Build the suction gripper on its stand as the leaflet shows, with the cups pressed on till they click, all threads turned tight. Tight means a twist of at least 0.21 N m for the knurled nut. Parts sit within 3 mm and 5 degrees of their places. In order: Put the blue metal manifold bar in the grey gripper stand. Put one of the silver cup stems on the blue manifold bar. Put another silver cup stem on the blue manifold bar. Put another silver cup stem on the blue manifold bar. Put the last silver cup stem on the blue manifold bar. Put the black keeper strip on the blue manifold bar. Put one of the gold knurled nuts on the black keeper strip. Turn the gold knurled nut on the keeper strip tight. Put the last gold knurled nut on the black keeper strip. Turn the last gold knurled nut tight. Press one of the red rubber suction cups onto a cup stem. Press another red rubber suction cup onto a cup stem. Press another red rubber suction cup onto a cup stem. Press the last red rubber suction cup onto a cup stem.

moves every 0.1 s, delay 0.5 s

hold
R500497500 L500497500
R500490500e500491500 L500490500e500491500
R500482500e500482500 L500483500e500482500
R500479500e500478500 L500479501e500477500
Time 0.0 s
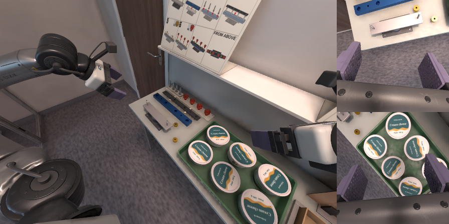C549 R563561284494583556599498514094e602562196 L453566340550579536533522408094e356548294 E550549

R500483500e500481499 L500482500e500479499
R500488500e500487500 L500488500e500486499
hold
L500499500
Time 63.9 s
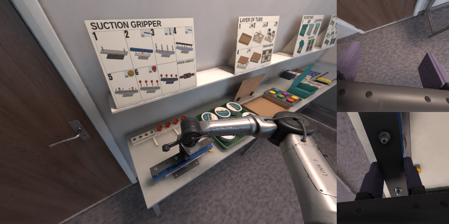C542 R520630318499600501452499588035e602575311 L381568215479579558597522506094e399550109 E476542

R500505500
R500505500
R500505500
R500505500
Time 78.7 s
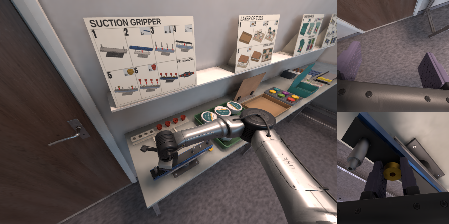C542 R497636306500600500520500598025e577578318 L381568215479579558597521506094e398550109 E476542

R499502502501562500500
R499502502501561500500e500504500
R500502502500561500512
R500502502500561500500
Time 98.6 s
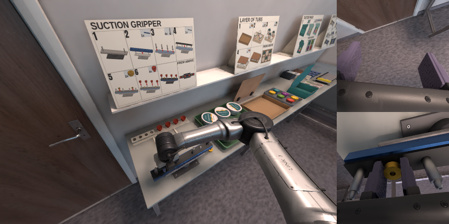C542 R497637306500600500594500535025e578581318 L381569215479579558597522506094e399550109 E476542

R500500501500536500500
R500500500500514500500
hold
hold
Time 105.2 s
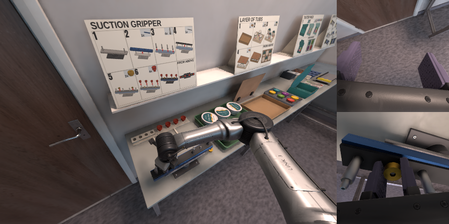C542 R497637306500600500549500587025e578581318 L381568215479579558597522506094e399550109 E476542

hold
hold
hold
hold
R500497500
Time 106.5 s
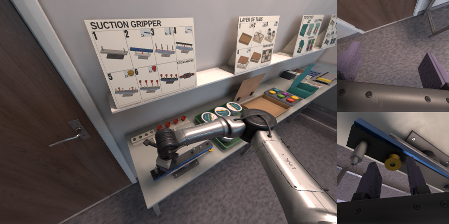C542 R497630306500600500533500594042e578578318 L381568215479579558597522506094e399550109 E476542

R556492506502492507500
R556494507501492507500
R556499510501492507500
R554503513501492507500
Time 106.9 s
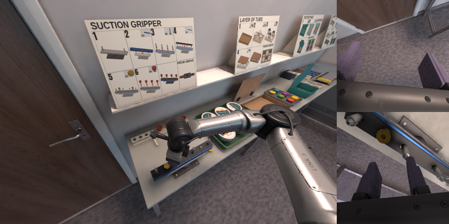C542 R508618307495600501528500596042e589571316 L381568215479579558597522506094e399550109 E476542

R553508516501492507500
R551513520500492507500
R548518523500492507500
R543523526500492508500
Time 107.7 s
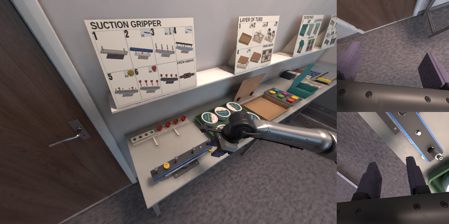C542 R554619317473596500505501600042e638575284 L381568215479579558597521506094e399550109 E476542

R495535525500494506500e486506520
R495525517500496504500
R497512509
R499505502
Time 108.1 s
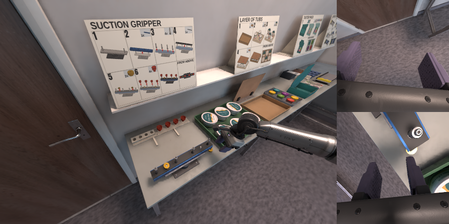C542 R567632330462592496492501600042e644576276 L381568215479579558597522506094e399550109 E476542

hold
hold
R494507499501500500500
R489515497501501500500
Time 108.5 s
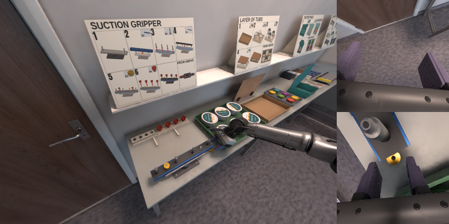C542 R566646339455589492485501599042e638579283 L381568215479579558597522506094e399550109 E476542

R487520496
R489520497500501500460
R493514499500500500460
R496506500500500500460
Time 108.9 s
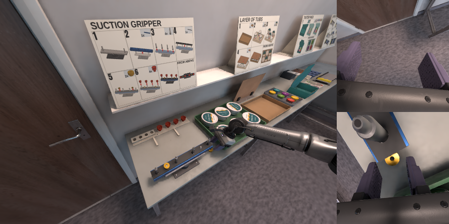C542 R566646339455589493485500599042e638580284 L381568215479579558597522506094e399550109 E476542

hold
R500500500500500500465
hold
hold
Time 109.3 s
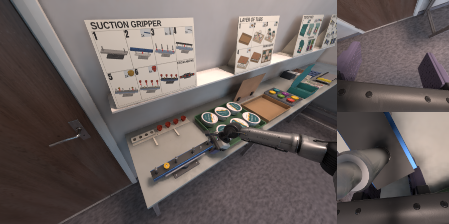C542 R561654338455589494486500599042e635582287 L381568215479579558597522506094e399550109 E476542

hold
hold
R506495495
R514490487
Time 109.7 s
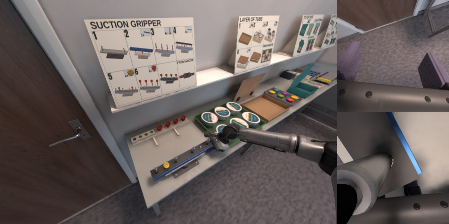C542 R560655338455589493485500599027e635583288 L381568215479579558597522506094e399550109 E476542

R520487478500497500500
R522487473500493500500
R518491471500485500500
R513495471500476500500
R508494473499470500500
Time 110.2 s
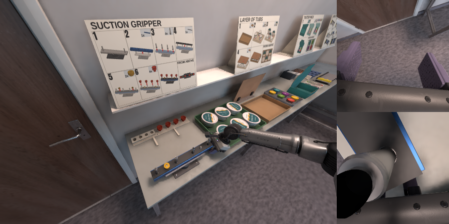C542 R562654336455589494486500599027e636582286 L381568215479579558597522506094e399550109 E476542

R504491476499467500500
R496486483500466500500
R487482490500466500500
R479479497500466499500
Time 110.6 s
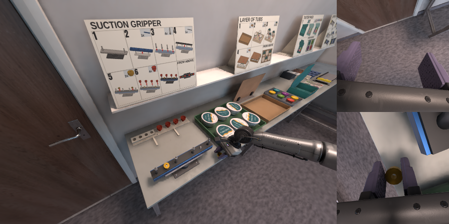C542 R570649325457589487470499596027e643579277 L381568215479579558597522506094e399550109 E476542

R476479502500466499500e475501532
R475480507500467500500e471498534
R476481510499467500500
R476483514499466500500
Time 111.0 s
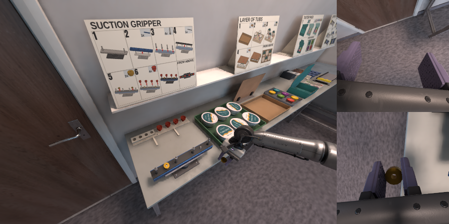C542 R570645316467589469430499571027e643579277 L381568215479579558597522506094e399550109 E476542

R476484516500466500500
R476484517500467500500
R477485517500468499500
R479489516500471499500
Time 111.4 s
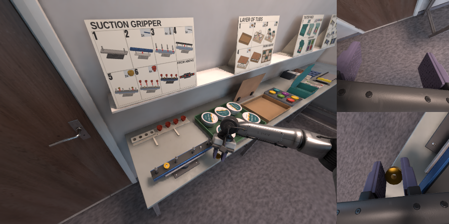C542 R560636317486589457405500530027e634579288 L381568215479579558597522506094e399550109 E476542

R483494513501476500500
R489504509501485500500e483499509
R495513504500493500500e490501505
R499511501
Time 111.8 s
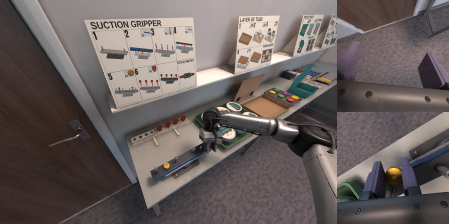C542 R551629324508589455402500481027e619579302 L381568215479579558597522506094e399550109 E476542

R500505500500499500500
hold
hold
hold
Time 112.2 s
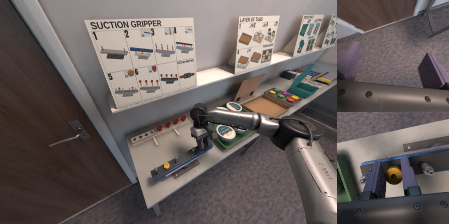C542 R544629329522589460412500453027e607578309 L381568215479579558597522506094e399550109 E476542

R501500499
hold
R501502499
R500504500
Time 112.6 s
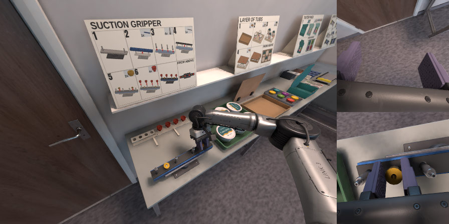C542 R544631329522589460412500452027e606579309 L381568215479579558597522506094e399550109 E476542

R500505500
R500505500
R500505500
R500504500
R500503500
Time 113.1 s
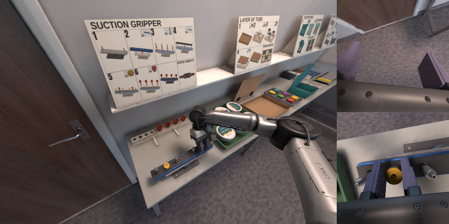C542 R544631328522589460412500452027e606579309 L381568215479579558597522506094e399550109 E476542

hold
hold
R500500500
hold
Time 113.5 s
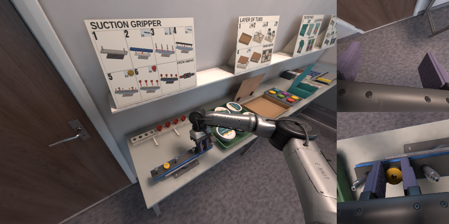C542 R544633328522589460412500452027e606580309 L381568215479579558597522506094e399550109 E476542

hold
hold
R500500500500500500515
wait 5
R500501501503498502500
R499504503511492507500
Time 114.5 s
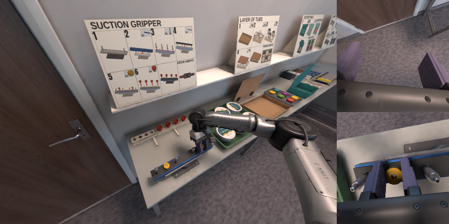C542 R544634328522589460412500452027e606580309 L381568215479579558597522506094e399550109 E476542

R499505505518486512500
R499505505521484515500
R498504504519483516500
R498502503514483513500
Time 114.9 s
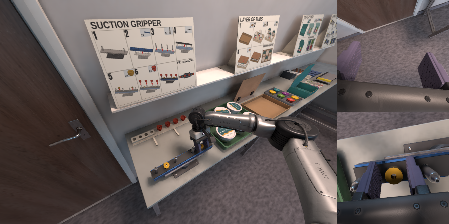C542 R544634328522589461412500452042e606580309 L381568215479579558597522506094e399550109 E476542

R498500502509484509500
R499500501504484505500
R499500500501486502460
R500500500500492500460
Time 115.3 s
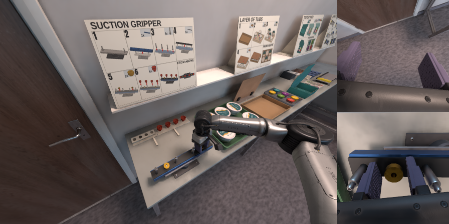C542 R544636330510599488424500435042e613580306 L381568215479579558597522506094e399550109 E476542

R500500500500497500460
hold
R500500500500500500463
hold
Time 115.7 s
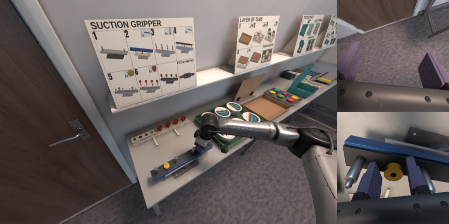C542 R543636331500600500441500419042e619580302 L381568215479579558597522506094e399550109 E476542

hold
hold
R500500501500510500500
R500501501500532500500
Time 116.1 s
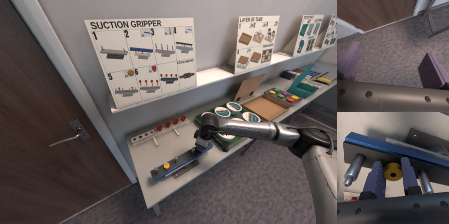C542 R543636331500600500445500416026e619580301 L381568215479579558597522506094e399550109 E476542

R500502501500552500500e500500500
R500502501500560500500
R500502501500561500500
R500502501500561500500
R500502501500562500500e501499500
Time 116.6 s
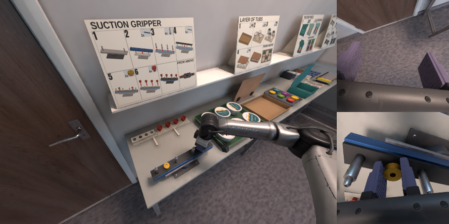C542 R543636331500600500441500419025e619580302 L381568215479579558597522506094e399550109 E476542

R500502501500562500500
R500502501500562500500
R500502501500561500500
R500502501500561500500
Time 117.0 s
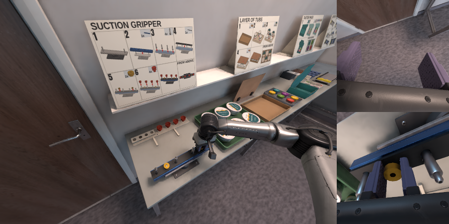C542 R543636331500600500401500486025e619581302 L381569215479579558597522506094e399550109 E476542

R500502501500562500500
R500502501500562500500e500500500
R500502501500562500500
R500502501500561500500
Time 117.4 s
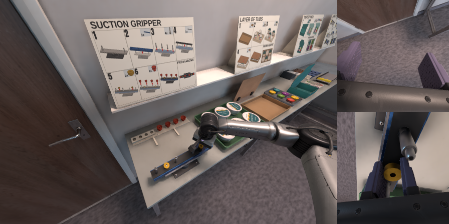C542 R543636331500600500426500568025e619581302 L381568215479579558597522506094e399550109 E476542

R500502501500562500500
R500502501500562500500
R500502501500562500500e500500500
R500502501500561500500
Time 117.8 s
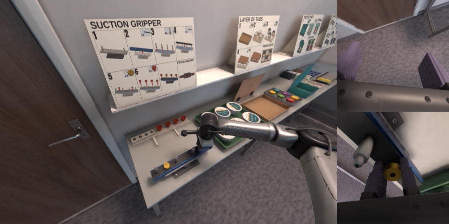C542 R543636331500600500506500600025e619582301 L381568215479579558597522506094e399550109 E476542

R500502501500561500500
R500502501500562500500
R500502501500562500500
R500502501500562500500e500501500
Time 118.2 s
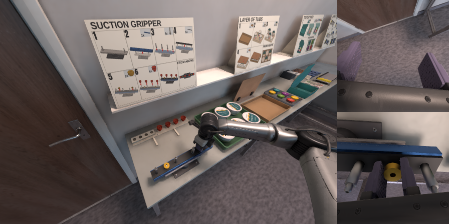C542 R543636331500600500581500559025e619583301 L381568215479579558597522506094e399550109 E476542

R500502501500562500500
R500502501500561500512
R500502501500561500500
R500502501500553500500
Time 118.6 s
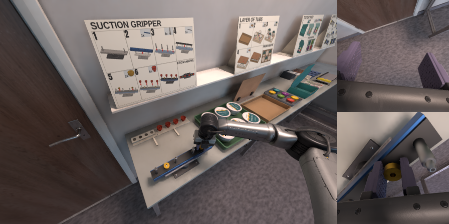C542 R543636331500600500597500474025e619584301 L381568215479579558597522506094e399550109 E476542

R500502501500530500500
R500500500
hold
hold
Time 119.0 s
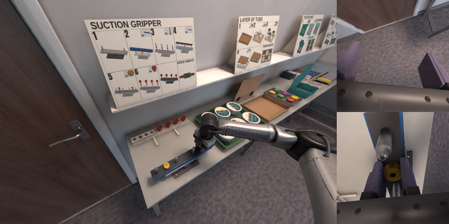C542 R543636331500600500541500409025e619584301 L381568215479579558597522506094e399550109 E476542

hold
hold
R500500500500475500500e500494501
R500500500500451500500
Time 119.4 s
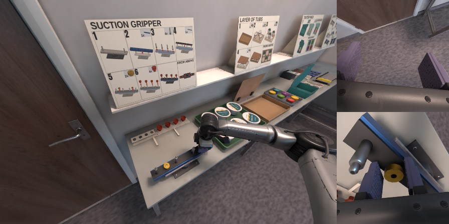C542 R543637331500600500494500400037e619586301 L381568215479579558597522506094e399550109 E476542

R500499500500440500500
R500500499500439500500
R500500499500438500500
R500500500500439500500
R500499500500439500500e499496501
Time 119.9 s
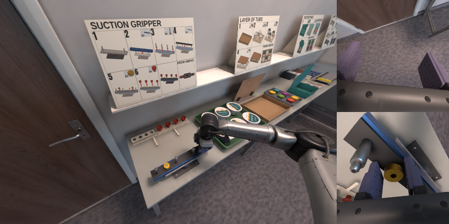C542 R543637331500600500507500400037e619585301 L381568215479579558597522506094e399550109 E476542

R500500500500439500500
R500499500501438500500
R500500499500438500500
R500499499500439500500e501495500
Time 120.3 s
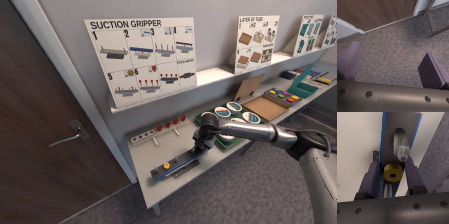C542 R543636331500600500581500442037e619584301 L381568215479579558597522506094e399550109 E476542

R500499500500439500500
R500499501500439500500
R500500500500439500500
R499500500500439500500
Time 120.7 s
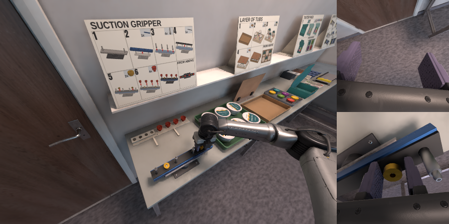C542 R543636331500600500596500527037e619583301 L381568215479579558597522506094e399550109 E476542

R500500500500439500500
R500500500500439500500e501496500
R500500500500439500500
R500500500500439500500
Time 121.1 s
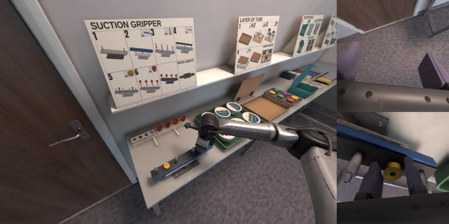C542 R543636331500600500539500592037e619582301 L381568215479579558597522506094e399550109 E476542

R500500500500439500500
R500500500500439500500
R500500500500439500500e499495501
R500500500500439500500
